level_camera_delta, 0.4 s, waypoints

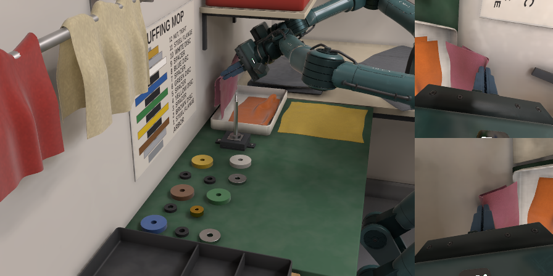R 106 535 1703, -81 53 25, 51 85 -15, 2. L 49 540 1519, -80 55 25, -52 -84 17, 2. Base. Camera 700, -1 44 90, 100 1 0

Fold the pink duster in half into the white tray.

R510515497497500492498 L509515496498500492498 B500500500
